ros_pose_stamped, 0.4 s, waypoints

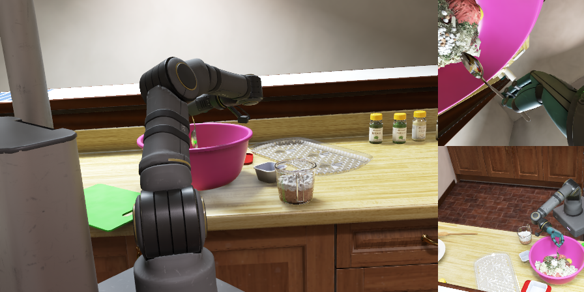R 467 414 216, 40 91 -12, -91 37 -19, 0, tips 14 32 104, 22 41 105, 7 42 105. Camera -325 -519 414, 67 70 -25, 71 -70 -6
pose: {position: {x: 0.4667, y: 0.4142, z: 0.2156}, orientation: {x: -0.470, y: 0.584, z: 0.306, w: 0.587}}
gripper: {position: 0.0000}
thumb: {thumb_x: 0.0136, thumb_y: 0.0323, thumb_z: 0.1042}
index: {index_x: 0.0223, index_y: 0.0415, index_z: 0.1052}
middle: {middle_x: 0.0067, middle_y: 0.0418, middle_z: 0.1052}

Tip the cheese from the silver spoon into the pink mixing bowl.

pose: {position: {x: 0.4664, y: 0.4132, z: 0.2158}, orientation: {x: -0.470, y: 0.584, z: 0.306, w: 0.587}}
thumb: {thumb_x: 0.0158, thumb_y: 0.0556, thumb_z: 0.0933}
index: {index_x: 0.0161, index_y: 0.0297, index_z: 0.0995}
middle: {middle_x: 0.0043, middle_y: 0.0306, middle_z: 0.0988}
